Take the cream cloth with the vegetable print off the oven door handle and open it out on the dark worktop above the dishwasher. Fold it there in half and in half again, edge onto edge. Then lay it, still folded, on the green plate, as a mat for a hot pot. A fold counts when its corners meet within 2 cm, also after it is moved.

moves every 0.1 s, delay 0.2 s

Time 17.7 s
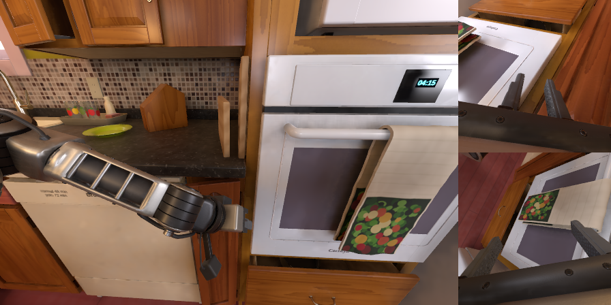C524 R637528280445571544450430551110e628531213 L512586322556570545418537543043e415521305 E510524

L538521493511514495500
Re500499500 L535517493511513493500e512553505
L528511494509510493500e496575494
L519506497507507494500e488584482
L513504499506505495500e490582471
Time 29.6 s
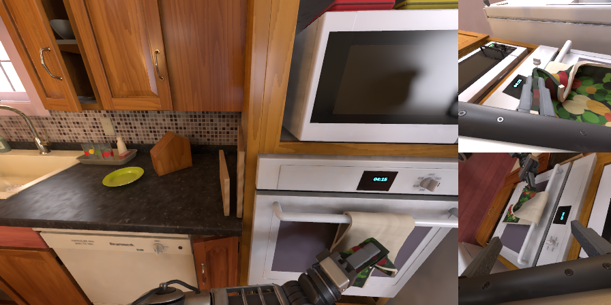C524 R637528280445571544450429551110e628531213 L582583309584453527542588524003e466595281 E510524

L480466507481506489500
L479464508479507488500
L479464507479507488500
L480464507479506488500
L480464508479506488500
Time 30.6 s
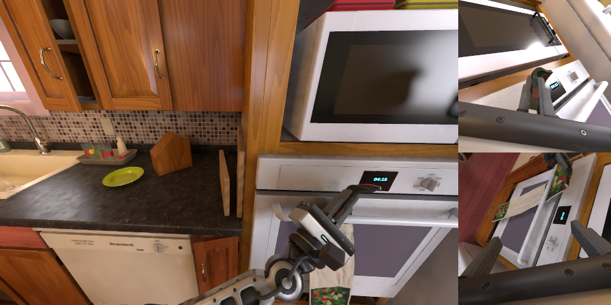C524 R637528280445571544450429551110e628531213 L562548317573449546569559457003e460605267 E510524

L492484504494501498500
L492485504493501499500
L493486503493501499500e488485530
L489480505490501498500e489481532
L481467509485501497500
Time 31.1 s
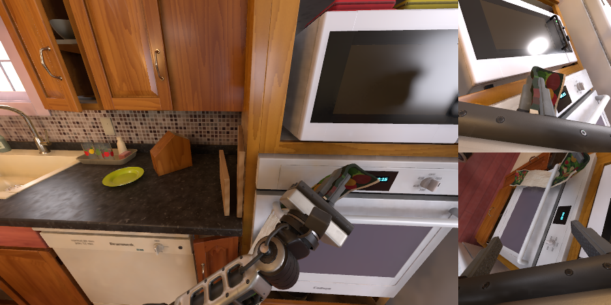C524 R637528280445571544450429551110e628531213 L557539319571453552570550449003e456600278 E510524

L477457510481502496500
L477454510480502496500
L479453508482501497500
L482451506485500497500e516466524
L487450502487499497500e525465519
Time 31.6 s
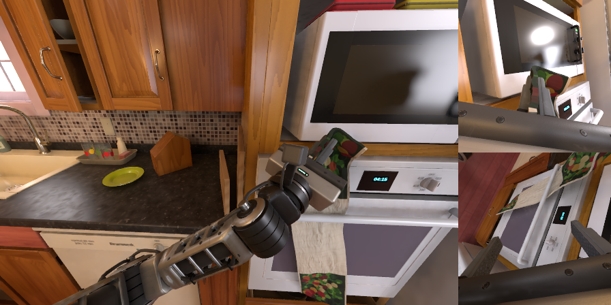C524 R637528280445571544450429551110e628531213 L546519323570466562571528435003e454583297 E510524

L491448499490497497500e530461516
L494447498492496497500e526452517
L495446498493496496500e519444517
L495446497494496496500
L495446496495496497500e512441508
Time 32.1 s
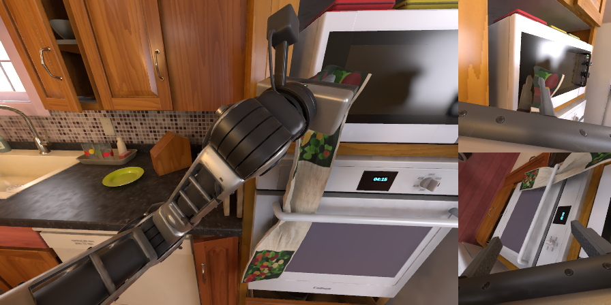C524 R637528280445571544450429551110e628531213 L541491324566475571574512434003e466559307 E510524

L494446496496496497500e508440504
L492445495497496497500e500438501
L493456495498497497500e499453498
L495476497e499476498
hold
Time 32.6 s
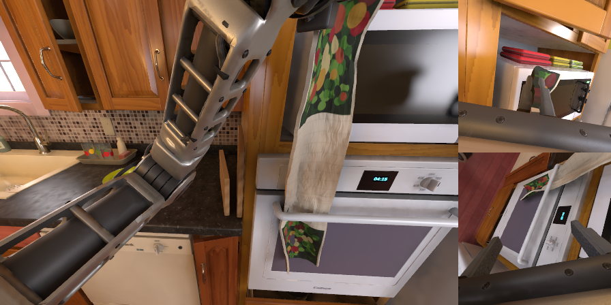C524 R637528280445571544450429551110e628531213 L538462321560478577579503439003e470529308 E510524

hold
hold
L496477497500498499500
L492454495500497498500
L491445492500497497500
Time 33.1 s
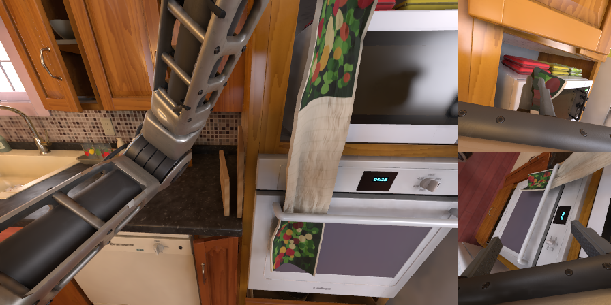C524 R637528280445571544450430551110e628531213 L537459321559478578580502440003e470524308 E510524

L490446492500496497500e495452483
L488447494500496497500
L484448495500496497500
L479455498500495497500
L471463503500493496500
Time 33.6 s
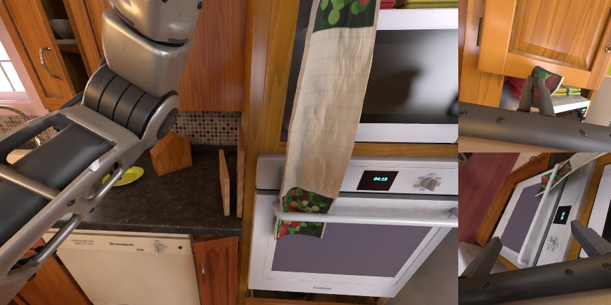C524 R637528280445571544450429551110e628531213 L531429318553476581584498445003e469499298 E510524

L460472509499491496500
L452479513498490497500
L450486516497490497500
L450490518497490497500
L453494521497490498500e482498503
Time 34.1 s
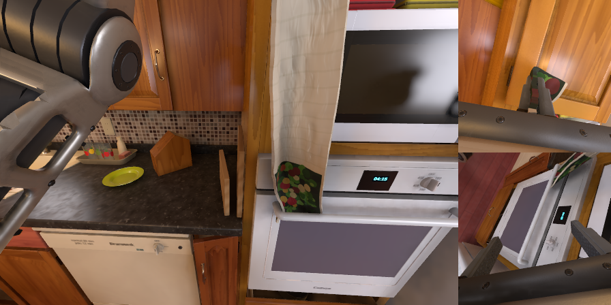C524 R637528280445571544450429551110e628531213 L512413321539475589590492458003e460489293 E510524

L456498522496491498500e484500504
L459503524495492498500e483503506
L460506526495492498500e483505506
L463507527496493498500
L467507526496494498500
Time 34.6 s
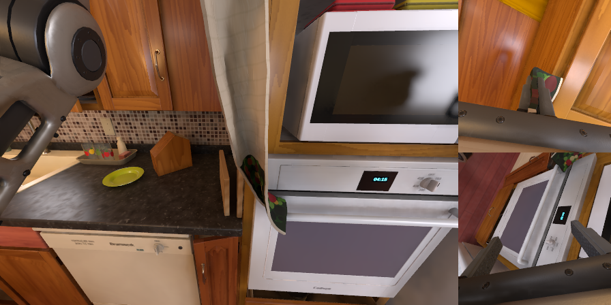C524 R637528280445571544450429551110e628531213 L487412333524481595595486473003e451490296 E510524

L474506525496494499500
L481506525497495499500
L490506526498495499500
L495507527498496498500
L499507526499497498500
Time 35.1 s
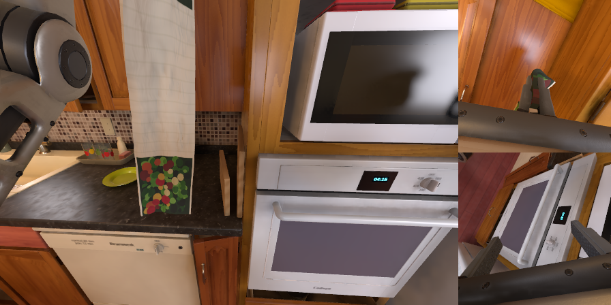C524 R637528280445571544450429551110e628531213 L473415347513487598597482484003e445492298 E510524

L500506525499497499500
L500505523499497499500
L500505519499497499500
L500504514
L500502509
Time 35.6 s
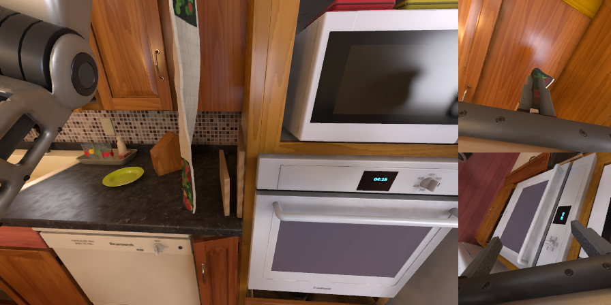C524 R637528280445571544450430551110e628531213 L472419361508489599597479490003e447493299 E510524

hold
hold
L500500500
hold
L499500500 E502501
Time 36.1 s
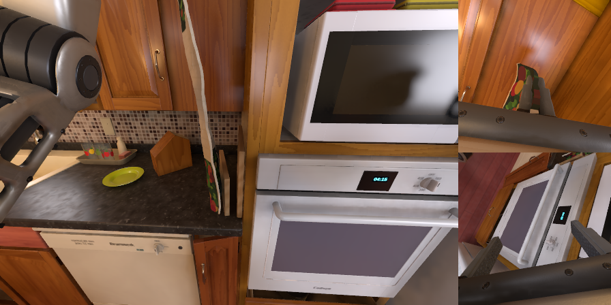C524 R637528280445571544450429551110e628531213 L472419364507489599597479491003e447494299 E510524

E519508
E548520
E578532
E596540
E593539
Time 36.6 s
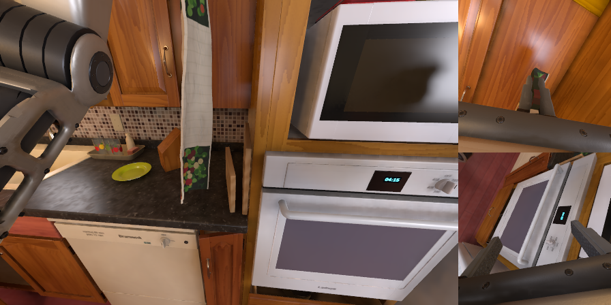C526 R642527265450571550456429556110e626530199 L487418366518489598596479480003e455493305 E516527

E568529
hold
hold
hold
hold
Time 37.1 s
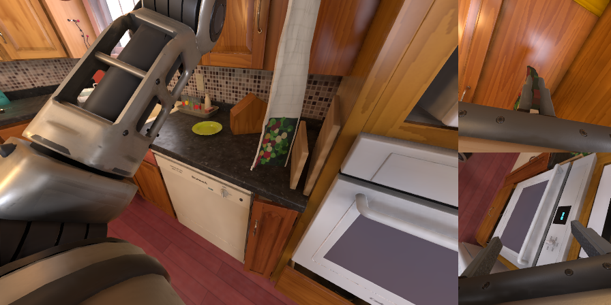C536 R646523210472571565481429568110e606526154 L540415362553489584581479446003e488489317 E539536

hold
hold
hold
hold
hold
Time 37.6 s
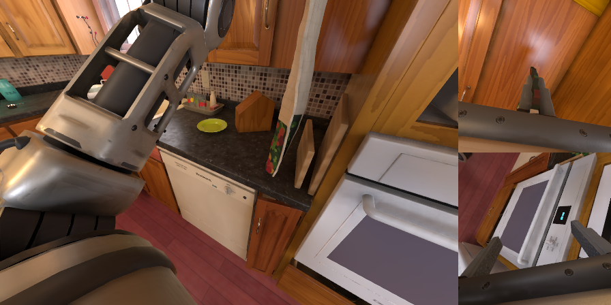C536 R646523208473571565481430568110e605526153 L542415361554489584581479445003e489489317 E539536

hold
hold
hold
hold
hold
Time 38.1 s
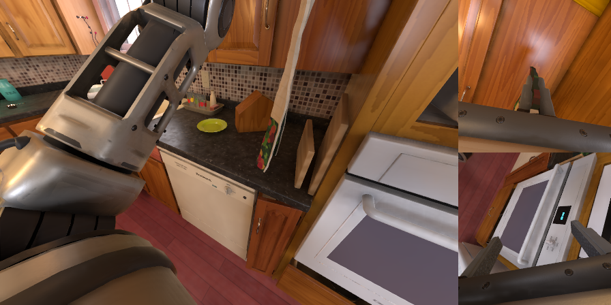C536 R646523208473571565481429568110e605526153 L542415361554489584581479445003e489489317 E539536

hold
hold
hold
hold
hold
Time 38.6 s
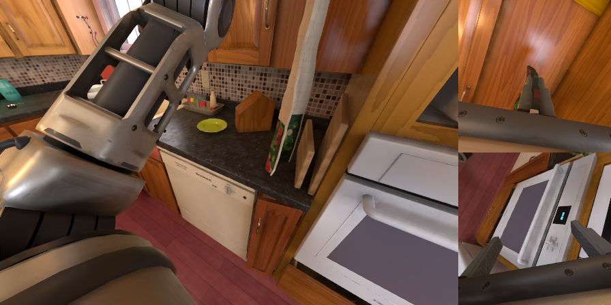C536 R646523208473571565481429568110e605526153 L542415361554489584581479445003e489489317 E539536

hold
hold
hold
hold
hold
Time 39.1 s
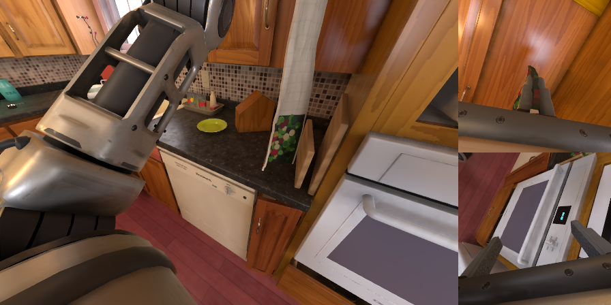C536 R646523208473571565481429568110e605526153 L542415361554489584581479445003e489489317 E539536

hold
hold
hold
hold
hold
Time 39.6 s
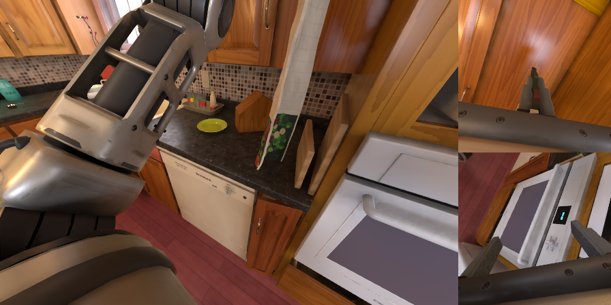C536 R646523208473571565481429568110e605526153 L542415361554489584581479445003e489489317 E539536

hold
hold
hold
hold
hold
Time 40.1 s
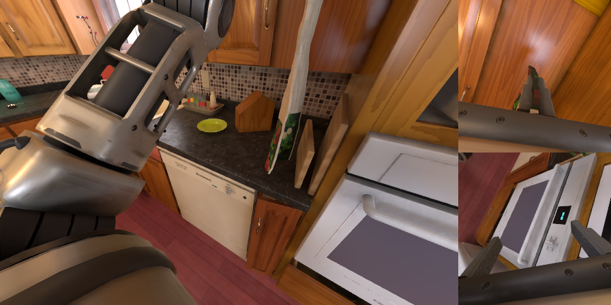C536 R646523208473571565481429568110e605526153 L542415361554489584581479445003e489489317 E539536

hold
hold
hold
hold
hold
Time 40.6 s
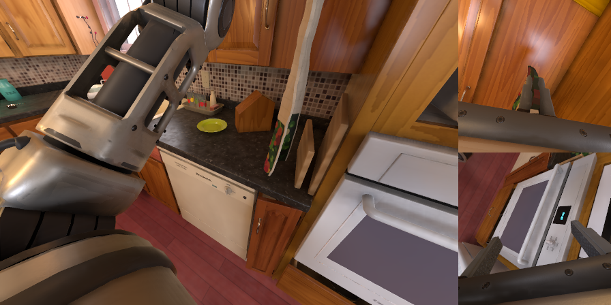C536 R646523208473571565481429568110e605526153 L542415361554489584581479445003e489489317 E539536

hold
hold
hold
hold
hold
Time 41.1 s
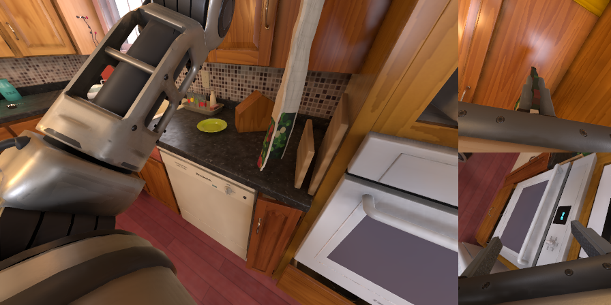C536 R646523208473571565481429568110e605526153 L542415361554489584581479445003e489489317 E539536

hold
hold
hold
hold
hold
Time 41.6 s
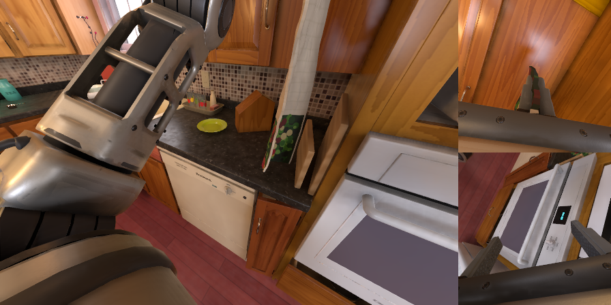C536 R646523208473571565481429568110e605526153 L542415361554489584581479445003e489489317 E539536

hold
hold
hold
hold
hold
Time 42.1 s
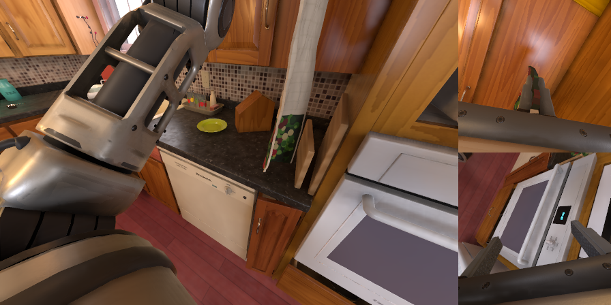C536 R646523208473571565481429568110e605526153 L542415361554489584581479445003e489489317 E539536

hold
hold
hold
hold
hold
